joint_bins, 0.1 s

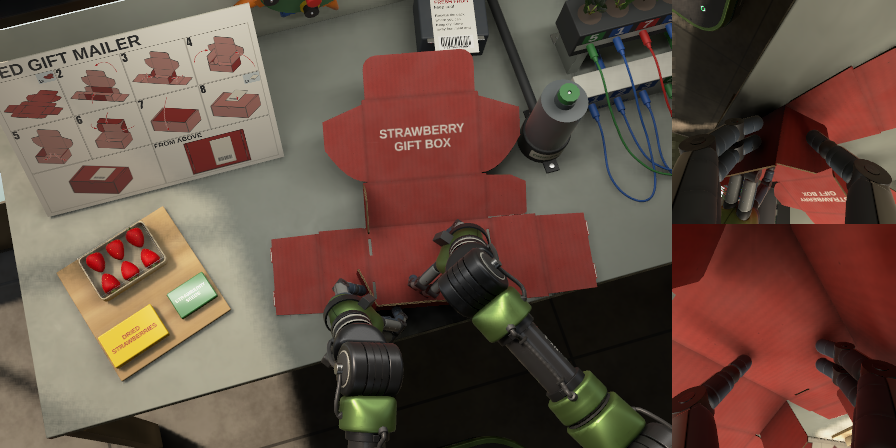R joints -27 3 95 -32 -72 -99, 529 -36 822, 19 25 -95, -71 70 4, 70, tips 0 -44 145, 12 42 146, -12 42 146. L joints -18 -13 113 -19 -55 -113, 478 78 851, 27 -42 -87, 83 56 -1, 48, tips 0 33 145, 12 -31 146, -12 -32 146. Torso joints 658. Base. Camera 231 211 2168, 29 -8 -95, -27 -96 0

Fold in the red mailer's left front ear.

128 128 128 128 128 128 139 128 129 128 128 128 128 128 128 128 132 131 126 146 128 107 35 128 125 127 128 130 128 128 130 128 128 128 128 128
